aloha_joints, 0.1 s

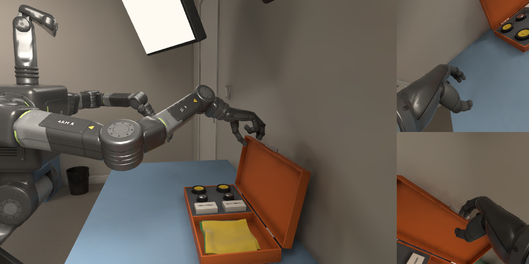R joints 81 18 -61 70 27 -64 48, 728 -100 1072, 41 1 -91, 91 1 41, 36, tips 15 22 124, 24 72 125, 7 72 125, -10 40 66, -21 39 60. L joints 79 86 -76 121 66 -61 41, 429 383 972, 0 0 -100, -100 -1 0, 57, tips 15 -11 124, 24 -83 126, 7 -83 125, -10 -40 66, -22 -39 60. Torso joints 290. Base. Camera 423 -940 1267, 14 97 -19, 99 -15 0
[1.382, 1.508, -1.334, 2.109, 1.153, -1.066, 0.710, 0.60, 0.015, -0.011, 0.124, 0.024, -0.083, 0.126, 0.007, -0.083, 0.125, -0.010, -0.040, 0.066, -0.022, -0.039, 0.060, 1.414, 0.320, -1.069, 1.213, 0.473, -1.119, 0.832, 0.37, 0.015, 0.022, 0.124, 0.024, 0.072, 0.125, 0.007, 0.072, 0.125, -0.010, 0.040, 0.066, -0.021, 0.039, 0.060, 0.290, 0.000, 0.000, 0.000]

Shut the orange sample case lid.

[1.383, 1.508, -1.334, 2.109, 1.154, -1.066, 0.710, 0.60, 0.015, -0.011, 0.124, 0.024, -0.083, 0.125, 0.007, -0.083, 0.125, -0.010, -0.040, 0.066, -0.021, -0.039, 0.059, 1.480, 0.227, -1.091, 0.967, 0.513, -0.996, 0.762, 0.37, 0.015, 0.021, 0.124, 0.024, 0.072, 0.125, 0.007, 0.072, 0.125, -0.010, 0.040, 0.066, -0.021, 0.039, 0.060, 0.290, 0.000, 0.000, 0.000]
